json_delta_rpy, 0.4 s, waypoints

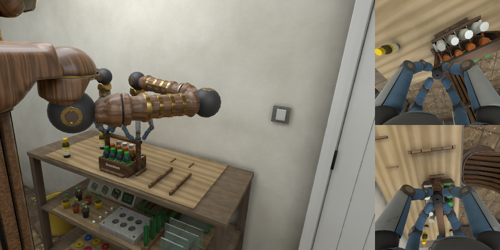R 555 -102 1052, -1 0 -100, -63 78 1, 39, tips 0 -29 179, 29 0 179, 0 29 179, -30 0 179. L 555 109 1052, 0 0 -100, 33 -95 0, 40, tips 0 30 179, 30 0 179, 0 -30 178, -30 0 179. Base. Camera -371 -839 1497, 85 42 -30, 46 -89 5

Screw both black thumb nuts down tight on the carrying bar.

{"right": {"position": {"x": 0.4, "y": -0.2, "z": -0.3}, "rotation": {"roll": 0.1, "pitch": -0.4, "yaw": 42.8}, "thumb": {"thumb_x": 0.0, "thumb_y": -0.1, "thumb_z": 0.0}, "index": {"index_x": -0.4, "index_y": 0.1, "index_z": 0.2}, "middle": {"middle_x": -0.2, "middle_y": -0.5, "middle_z": -0.1}, "ring": {"ring_x": 0.1, "ring_y": 0.1, "ring_z": 0.0}}, "left": {"position": {"x": -0.9, "y": -0.6, "z": 0.5}, "rotation": {"roll": 0.0, "pitch": 0.2, "yaw": 42.8}, "thumb": {"thumb_x": 0.0, "thumb_y": 0.6, "thumb_z": 0.3}, "index": {"index_x": 0.4, "index_y": 0.0, "index_z": 0.5}, "middle": {"middle_x": 0.0, "middle_y": 0.1, "middle_z": 0.5}, "ring": {"ring_x": 0.2, "ring_y": 0.0, "ring_z": 0.0}}}
